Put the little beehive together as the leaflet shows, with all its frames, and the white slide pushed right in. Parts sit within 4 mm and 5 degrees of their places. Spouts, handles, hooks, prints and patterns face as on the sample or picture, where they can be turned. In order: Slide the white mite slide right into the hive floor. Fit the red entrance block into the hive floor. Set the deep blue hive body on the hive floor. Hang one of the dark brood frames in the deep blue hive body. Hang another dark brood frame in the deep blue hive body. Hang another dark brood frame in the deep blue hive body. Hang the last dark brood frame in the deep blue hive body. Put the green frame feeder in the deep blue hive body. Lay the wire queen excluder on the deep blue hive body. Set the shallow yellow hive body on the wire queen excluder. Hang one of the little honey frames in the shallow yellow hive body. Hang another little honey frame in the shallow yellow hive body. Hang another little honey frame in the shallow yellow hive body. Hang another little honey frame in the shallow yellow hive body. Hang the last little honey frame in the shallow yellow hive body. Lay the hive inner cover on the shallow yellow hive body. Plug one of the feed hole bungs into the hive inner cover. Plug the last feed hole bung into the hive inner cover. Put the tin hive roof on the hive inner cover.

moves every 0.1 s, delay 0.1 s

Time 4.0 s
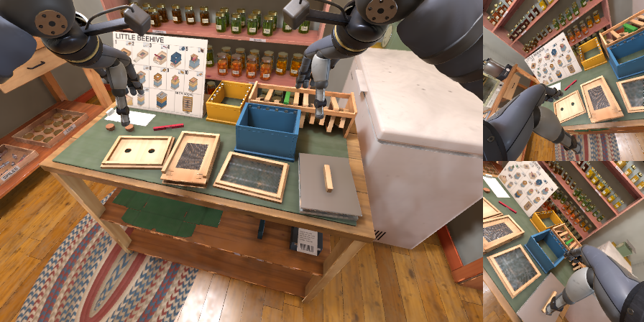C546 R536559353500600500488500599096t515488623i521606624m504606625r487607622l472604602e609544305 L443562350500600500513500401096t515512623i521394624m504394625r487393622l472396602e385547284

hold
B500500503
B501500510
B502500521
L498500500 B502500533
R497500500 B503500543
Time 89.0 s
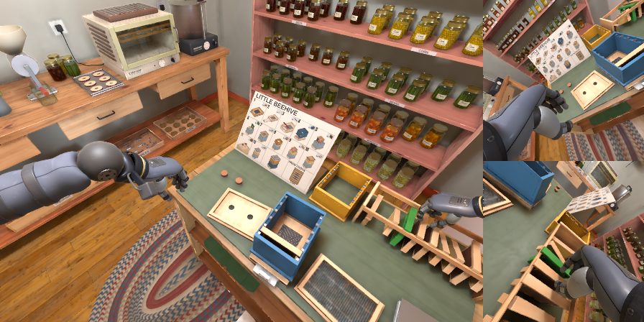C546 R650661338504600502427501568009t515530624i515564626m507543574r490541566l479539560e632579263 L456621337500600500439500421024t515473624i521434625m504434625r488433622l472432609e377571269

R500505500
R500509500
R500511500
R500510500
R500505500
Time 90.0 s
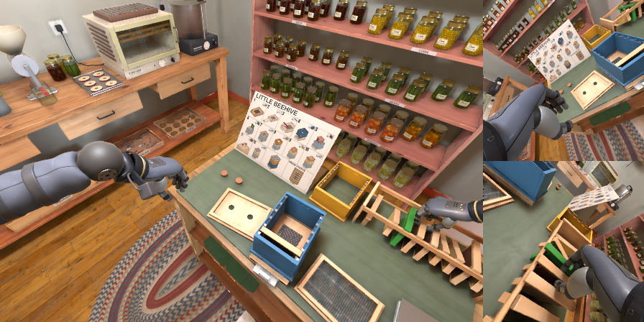C546 R650666338504600503427501568009t515530624i515564626m507543574r490541566l479539560e630583264 L456621337500600500439500421024t515473624i521434625m504434625r488433622l472432609e377571269

Rt500504500i501494500
Rt500505500
Ri501493500
Rt500503499i500495498
Rt501507498i501491497m500500498r500500499l500501498
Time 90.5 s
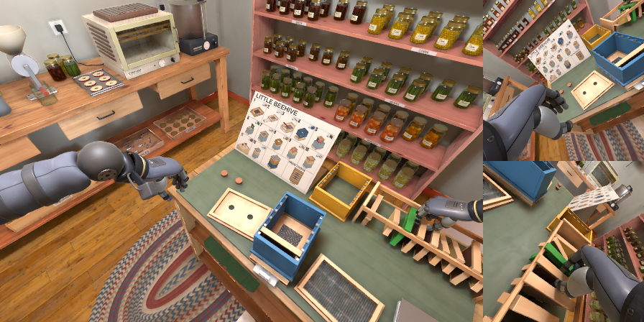C546 R650666338504600503427501568006t515531625i516561627m507543574r490541566l479539560e630583265 L456621337500600500439500421024t515473624i521434625m504434625r488433622l472432609e377571269

Rt501512496i502488495m500500497r500500497l501500497
Rt501513496m500500497l501500497
Rt501513496i502488496m500500497r500500497l501501497
Rm500500497r500500497l501500497
Rm500500497l500500498e501494503
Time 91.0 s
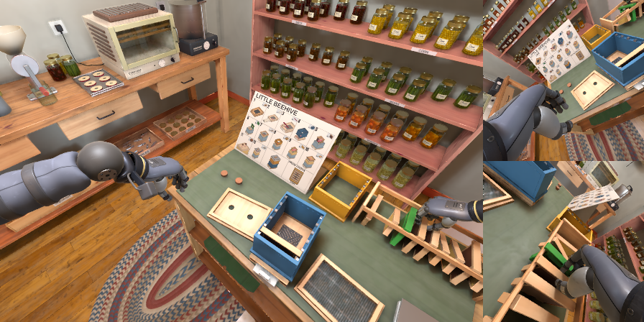C546 R650666338504600503427501568004t515532624i516560626m507544570r490541561l479540555e630583264 L456621336500600500439500421024t515473624i521434625m504434625r488433622l472432609e377571269

Rm500500497r500500497l500500498
Re502492503
R500497499504500497500m500500497r500501497l500501498
R499492497508500493500
R497491496510500491500m500500497l500501498
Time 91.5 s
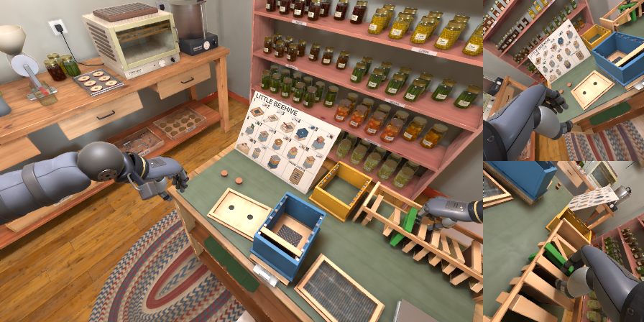C546 R650665338507600507427500568004t515532624i516560626m507544566r490541558l479540553e632579264 L456621336500600500439500421024t515473624i521434625m504434625r488433622l472432609e377571269

R496492496510499492500m500501498r499501499
R498490498506499495500
R500486501502500498500
R501479502t502512497m500500499r500501499l500501499
R500471501
